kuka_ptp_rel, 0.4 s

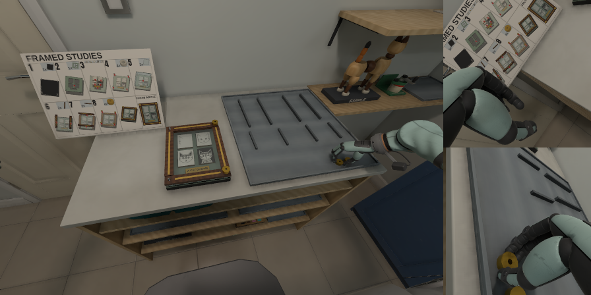R joints 0 84 -7 82 139 -65 -48, 407 -526 19, 0 0 -100, 72 70 0, 17, tips 13 23 105, 20 53 105, 5 52 105. L joints 22 122 -31 112 129 -35 2, 436 442 177, 0 0 -100, -97 25 0, 11, tips 13 -23 104, 13 -56 105, 6 -36 62. Torso joints 241. Base. Head -12 42. Camera 139 -17 512, 63 -15 -76, -20 -98 3

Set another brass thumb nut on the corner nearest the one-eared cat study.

R: PTP_REL {A1 -2.54, A2 5.16, A3 2.47, A4 1.92, A5 4.51, A6 -0.38, A7 1.18}
R: GRIP(1.7)
R: SET_thumb({thumb_x -0.7, thumb_y -5.3, thumb_z 3.2})
R: SET_index({index_x 0.4, index_y 0.6, index_z 1.4})
R: SET_middle({middle_x 0.1, middle_y 1.3, middle_z 1.4})
L: PTP_REL {A1 -0.34, A2 -0.27, A3 0.15, A4 0.01, A5 -0.50, A6 0.13, A7 0.24}
L: GRIP(10.3)
SET_torso({t1 1.7})
